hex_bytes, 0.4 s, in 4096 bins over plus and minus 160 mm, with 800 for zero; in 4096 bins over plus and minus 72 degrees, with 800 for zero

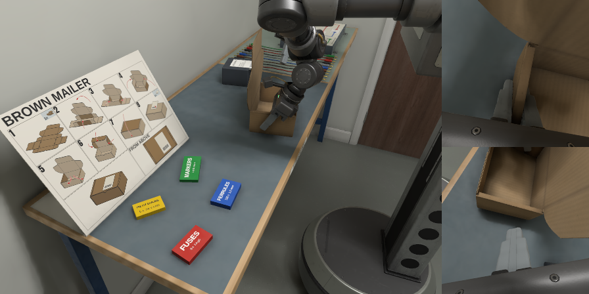R 228 425 1094, -29 81 -51, -90 -41 -13, 0. L 136 533 826, -50 86 11, 23 1 97, 9. Base. Camera 566, -1 60 80, 100 1 0

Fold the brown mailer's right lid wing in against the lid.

72C8BD7B4764910AECFF2800800800800800800EF3800800800
